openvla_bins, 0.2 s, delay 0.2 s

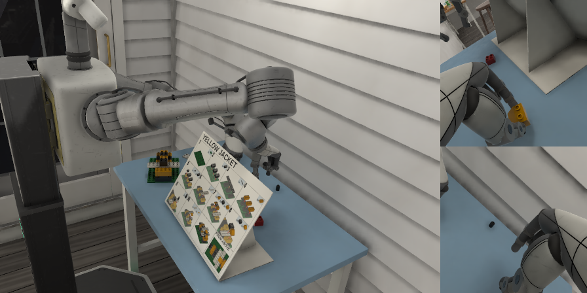R 145 97 1291, -6 89 46, 75 -27 61, 28, tips 13 20 134, 16 81 135, 7 47 80, -11 43 71. L 19 94 1507, -25 89 39, -31 -46 83, 13, tips 15 -31 134, 18 -72 135, 7 -48 68, -11 -46 60. Base. Camera 1572, 6 -89 -46

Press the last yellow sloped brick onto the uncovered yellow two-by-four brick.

128 128 128 128 128 128 69 128 128 128 128 128 128 128 128 128 128 128 128 112 126 131 125 168 149 1 128 128 128 128 128 128 128 128 128 128 128 128 128 128 128
